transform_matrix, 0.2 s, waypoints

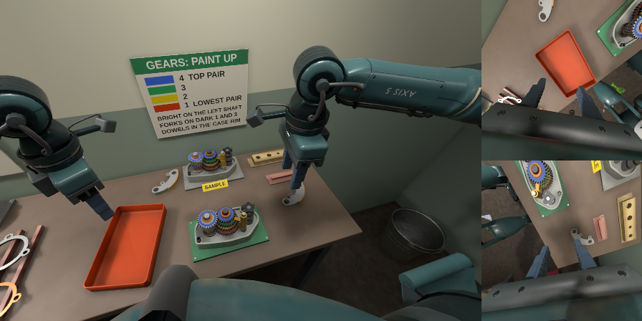R 360 -206 180, 0 0 -100, 99 -15 0, 47. L 404 183 165, 1 0 -100, -84 -54 -1, 60. Base. Camera 109 -22 496, 70 -20 -69, -27 -96 0
right matrix: 0.148 0.989 0.005 0.360 0.989 -0.148 0.002 -0.206 0.002 0.005 -1.000 0.180; gripper: 0.047
left matrix: 0.536 -0.844 0.015 0.404 -0.844 -0.536 -0.001 0.183 0.009 -0.012 -1.000 0.165; gripper: 0.060
base: 0.000 0.000 0.000

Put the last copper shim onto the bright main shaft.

done
